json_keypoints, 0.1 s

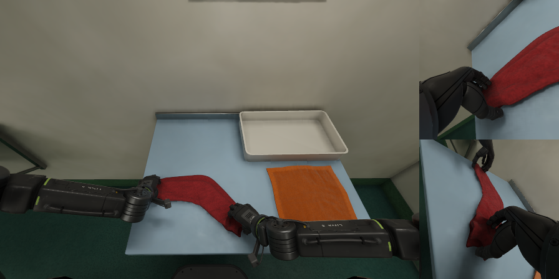R 291 -95 21, 5 4 -100, 78 62 6, 53, tips 13 6 104, 18 71 106, 3 71 105, -12 70 103, -25 71 93. L 401 194 21, 6 1 -100, -99 -10 -6, 54, tips 13 -5 104, 18 -73 106, 4 -71 106, -11 -74 103, -23 -73 92. Base. Head 0 52. Camera 128 0 675, 62 0 -78, 0 -100 0
{"right": {"points": [285.5, -99.5, 140.6, 262.7, -117.6, 18.7, 319.6, -72.8, 23.0], "thumb": [12.6, 6.1, 104.4], "index": [18.2, 71.0, 105.6], "middle": [2.9, 71.5, 105.5], "ring": [-11.6, 69.5, 103.2], "little": [-24.8, 70.9, 93.0]}, "left": {"points": [394.3, 193.1, 141.2, 364.3, 190.1, 19.2, 438.2, 197.5, 23.5], "thumb": [13.0, -5.0, 104.4], "index": [17.6, -73.5, 105.9], "middle": [3.6, -70.6, 105.7], "ring": [-10.9, -73.6, 103.0], "little": [-22.9, -72.5, 92.5]}, "base": [0.0, 0.0, 0.000], "head": [0.000, 0.899]}

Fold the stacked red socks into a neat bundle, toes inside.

{"right": {"points": [285.4, -100.5, 141.2, 261.1, -119.8, 19.1, 321.0, -72.5, 23.7], "thumb": [12.5, 5.1, 103.9], "index": [17.7, 74.3, 105.2], "middle": [2.9, 73.7, 105.1], "ring": [-10.4, 74.4, 102.2], "little": [-23.3, 76.3, 91.7]}, "left": {"points": [388.2, 192.1, 141.6, 355.8, 188.9, 19.5, 434.4, 196.9, 24.1], "thumb": [13.0, -3.1, 104.0], "index": [17.7, -75.8, 105.2], "middle": [3.2, -75.1, 105.1], "ring": [-10.7, -75.5, 102.6], "little": [-22.9, -77.5, 90.4]}, "base": [-0.2, 0.1, 0.000], "head": [-0.002, 0.899]}
